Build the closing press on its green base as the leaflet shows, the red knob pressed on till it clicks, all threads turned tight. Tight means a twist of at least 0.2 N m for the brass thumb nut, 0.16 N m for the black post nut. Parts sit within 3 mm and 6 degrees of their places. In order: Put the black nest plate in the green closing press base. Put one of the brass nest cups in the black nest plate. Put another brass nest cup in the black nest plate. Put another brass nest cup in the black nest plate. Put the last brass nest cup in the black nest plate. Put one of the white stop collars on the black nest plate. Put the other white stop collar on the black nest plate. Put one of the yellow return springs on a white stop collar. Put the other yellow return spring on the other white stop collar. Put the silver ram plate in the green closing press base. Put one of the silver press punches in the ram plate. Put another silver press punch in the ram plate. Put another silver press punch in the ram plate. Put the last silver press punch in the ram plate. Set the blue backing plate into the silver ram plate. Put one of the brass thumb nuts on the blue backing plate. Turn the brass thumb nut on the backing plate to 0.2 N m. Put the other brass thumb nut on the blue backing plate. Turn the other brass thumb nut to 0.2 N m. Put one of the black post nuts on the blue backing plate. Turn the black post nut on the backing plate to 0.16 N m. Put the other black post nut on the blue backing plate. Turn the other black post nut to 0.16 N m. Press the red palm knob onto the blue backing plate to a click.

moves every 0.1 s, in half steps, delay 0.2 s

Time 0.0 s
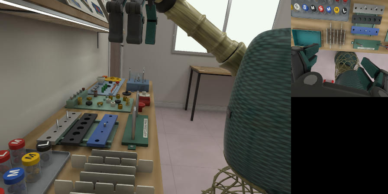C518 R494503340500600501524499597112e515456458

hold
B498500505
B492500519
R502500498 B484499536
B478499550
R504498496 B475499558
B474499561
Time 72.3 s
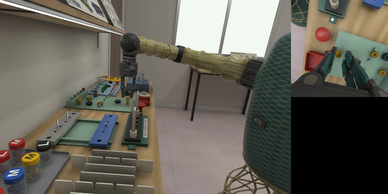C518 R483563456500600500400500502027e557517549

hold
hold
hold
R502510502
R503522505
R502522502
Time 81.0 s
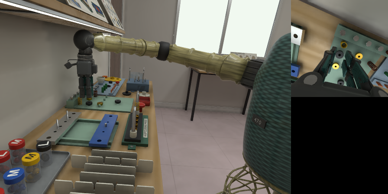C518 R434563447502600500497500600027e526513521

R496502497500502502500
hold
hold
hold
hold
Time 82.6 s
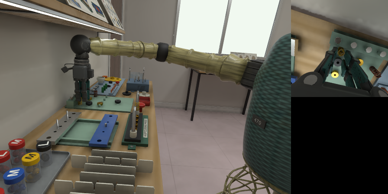C518 R431568447500600500502500600019e526515521

hold
R500486498
R503474496
R511472483497494504500
R519480467497488506500e507498507
R532496452496480512500e508508511
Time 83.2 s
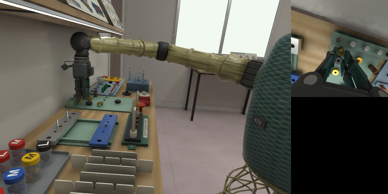C518 R432564445499600499500501600019e526512522

R545508442498472516500e517510521
R564508437501464520500e522506526
R579500431503458521500e519502521
R588486427508454513500e509488507
R588470427512450504500e495478491
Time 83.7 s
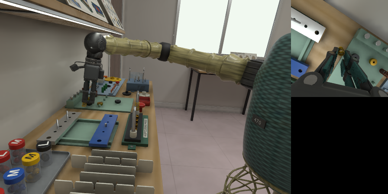C518 R447564429483599497471498596019e530514526

R582458428511446494500e482474475
R574446428510446485500e473466463
R570444430511448483500e469464455
R568442428509446483500e467466450
R566440425506446485500e467468450
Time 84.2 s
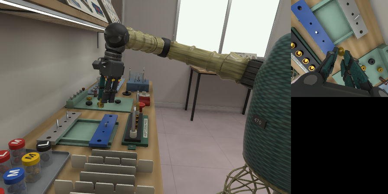C518 R469553410488599499428492569019e526506520

R564440425504446488500e468470446
R560444426503448490500e470470447
R557452430503450492500e472472447
R550464437501458494500e475482454
R542476448501464496500e478490460
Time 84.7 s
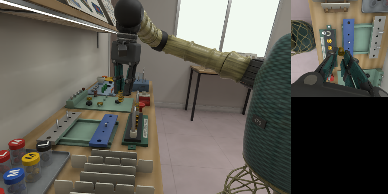C518 R488537388498600500402498521019e518497505

R530492460500472498500
R520506473500482498500
R510512485498490498500
R503510494
R502504498
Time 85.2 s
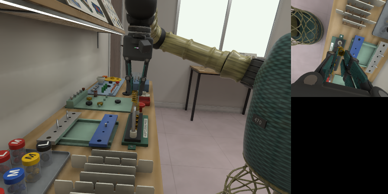C518 R495536381500600500400500502019e514496498

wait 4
R500500498
hold
hold
hold
R500502500
R500506500
R500510498
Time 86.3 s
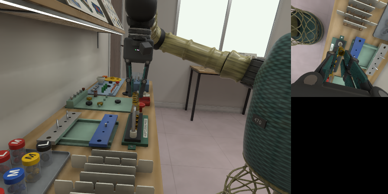C518 R495537380500600500400500502019e513497498

R502512498
R502512498e498510500
R500510500e498510500
R500510500e498508500
R502510500e498506498
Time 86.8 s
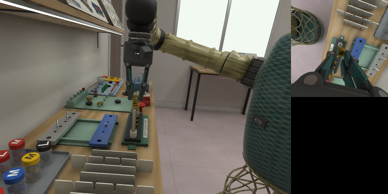C518 R495540380500600500400500502019e513498498

R502512500
R500510500
R500508498
R500506498
hold
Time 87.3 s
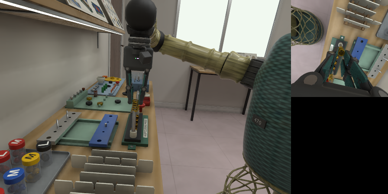C518 R495543380500600500400500502019e513500498

hold
R500508500
R500522500
R500542498e496522501
R500558498e494534501
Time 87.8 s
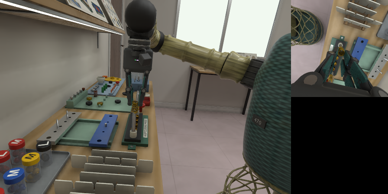C518 R495545380500600500400500502019e513501499

R500558500e495532503
R500546500e497524504
R502528500e499514504
R502514500e500508502
R500504498
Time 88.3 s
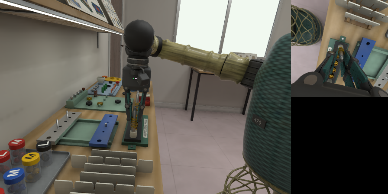C518 R495559380500600500400500502018e512508499

R500500498500500500511
hold
R500500500
hold
R500498500
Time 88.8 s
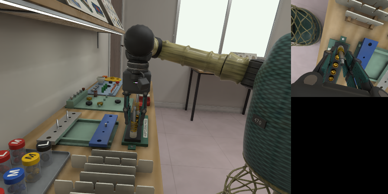C518 R495559380500600500400500502029e512508499

R500488500
R500476502
R496468516500498502500
R489468533497498506530e521496536
R467482542495498507500e522508538
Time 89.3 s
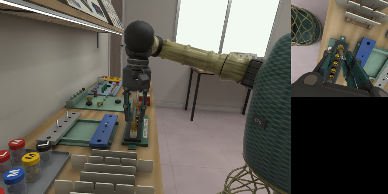C518 R494554383499600499400499501029e513505501

R443502540497498508500e517512531
R417520526499500508500e504516511
R399530511501500508500e491518491
R391534497503500509500e482516475
R390534491503500509500e475518464
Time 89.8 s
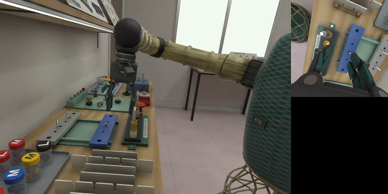C518 R476556390493600497400493500059e515509506

R388532489503502505500e472518457
R390528489502502500500e470512447
R396518490501502494500e472510447
R406508494502502490500e472504443
R428506497502500490500e479506454
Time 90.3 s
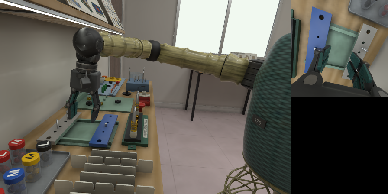C518 R444564388495600499400495502059e508513493

R454510499501500492500e485512467
R474510498e491508480
R490510498e497504493
R498506498
R500500498500500500500
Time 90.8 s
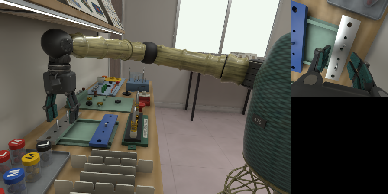C518 R434567388500600500400500502059e504515485

hold
R500500500
R500500500
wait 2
R500502500
R500506500
R500510500
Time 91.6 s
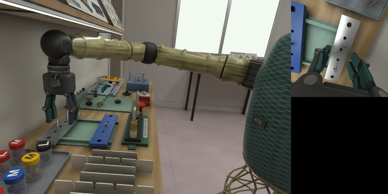C518 R434567388500600500400500502059e504515485

R500512500
R500510498
R500510498
R500510500
R500510500
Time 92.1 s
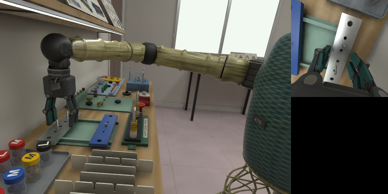C518 R434570388500600500400500502059e504516485

R500508500
R502506500
hold
R500500500
hold
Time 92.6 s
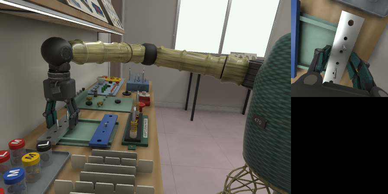C518 R434572388500600500400500502059e504517486

hold
R500500498500500500482
hold
hold
hold
hold
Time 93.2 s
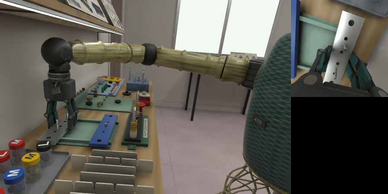C518 R434572388500600500400500502052e504517485

hold
R502488500
R504476501e502494502
R517468505501500506500e509492520
R537468510500500510500
R562474520500500516500
R583482527499500520500e539486575
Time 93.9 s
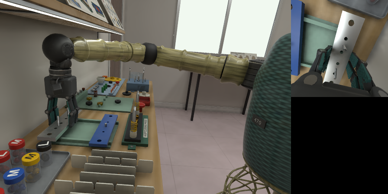C518 R437568388497600500400497502052e506514489

R596472533500500514500e543492577
R600458536499500504500e542486569
R598444535501500494500e538472554
R593436537500500484500e535470546
R584434535501500482500e531474537
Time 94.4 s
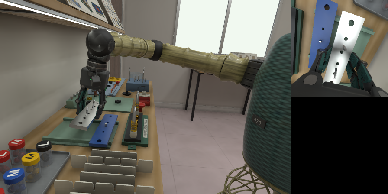C518 R461560397485599500401485502052e517510509

R572438531501500482500e527478533
R557450525500500486500
R540462516502500490500
R523478510
R512488504501500496500
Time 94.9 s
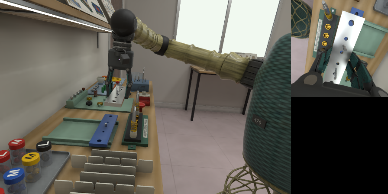C518 R481545406497600500400497502052e524504517

hold
hold
R500496498
hold
hold
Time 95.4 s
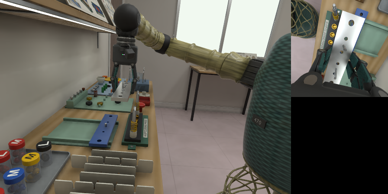C518 R483543407500600500400500502052e525503518

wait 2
R513498492
R527498484e496504497
R542498474
R552500467
R543506472
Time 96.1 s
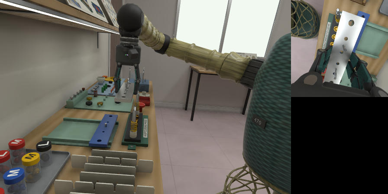C518 R489543404500600500400500502052e524503517

R527514482
R513518492
R504512499e498514502
R500504500e498512502
Re500500500
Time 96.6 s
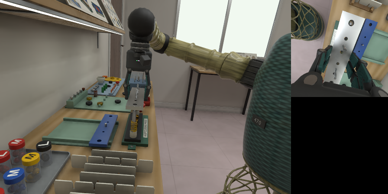C518 R495546399500600500400500502052e523503515

hold
hold
hold
R500502498
R502506498
R502508498
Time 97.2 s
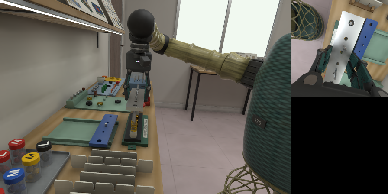C518 R495547399500600500400500502052e523503515

R500506500
R500504500
hold
hold
hold
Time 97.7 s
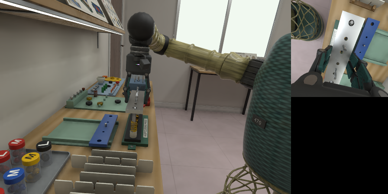C518 R495549399500600500400500502052e523504515

R500506498
R500516498
R500526500e499518506
R500530500e497522504
R500522498
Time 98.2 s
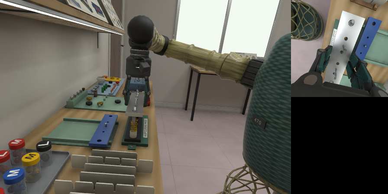C518 R495553399500600500400500502052e523506516

R500510498
hold
hold
hold
R500500498500500500510
R500500498500500500508
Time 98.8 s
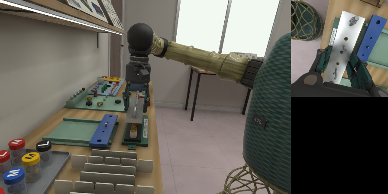C518 R495557399500600500400500502052e522508516

hold
hold
R502492500
R500480500
R486470500498500502500
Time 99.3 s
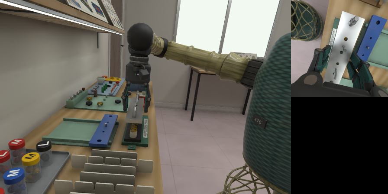C518 R495555399500600500400500502060e522508516

R462464498496502501500e499492496
R434470506493504503463e500502500
R412486519489504508500e508514513
R405504538482504513500e525524536
R406522560477506519500e543538559
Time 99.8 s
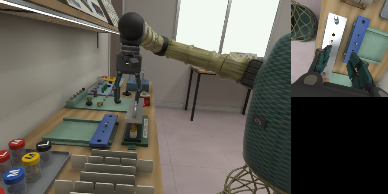C518 R479549402496600493400496505025e523507516

R410538573474508522500e556552571
R413544578470508522500e563560575
R415542576467506515500e563556566
R412536573466506509500e549548548
R405522566467506501500e525546524
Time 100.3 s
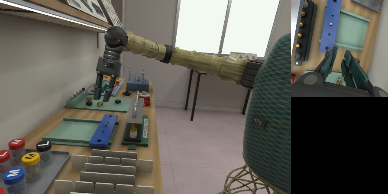C518 R456558420481593470402484513023e537520533

R398502559471506493500e498530502
R397490553479504489500e475516480
R402478546490504486500
R418484536498506488500
R439496525503504492500
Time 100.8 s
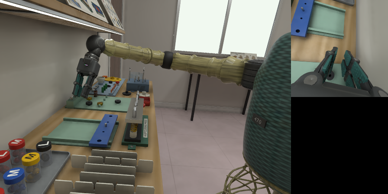C518 R429558436486586451402496520023e535526532

R465508515505502497500e475504476
R485512506504502499500e488508488
R496510499
hold
hold
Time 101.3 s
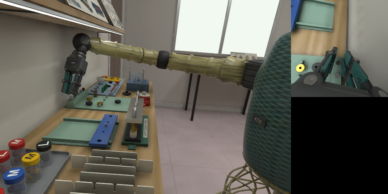C518 R420559440489588453403500522023e529526526

R500498500
hold
hold
R500510502
R497518504
R498518502
